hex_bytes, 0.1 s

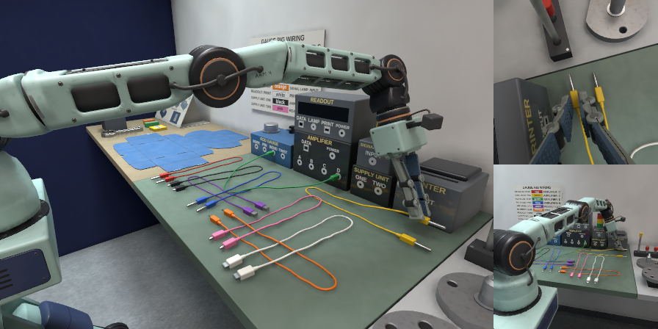R 341 297 518, 23 91 -34, -82 0 -58, 12. Base. Camera 355, -1 35 94, 100 3 0

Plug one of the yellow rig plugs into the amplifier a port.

8088067938238007B4FFC800800800
